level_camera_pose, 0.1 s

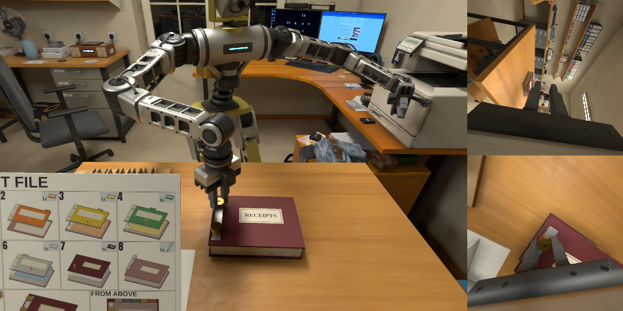R -35 459 482, 0 100 0, 70 0 71, 26. L 574 339 793, -44 11 -89, -9 -99 -8, 19. Base. Camera 1327, 0 55 84, 100 -1 0
R491615370500600500570500571026 L643585448456511411491401492019 B500500500

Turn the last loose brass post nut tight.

R491615371500600500588500548000
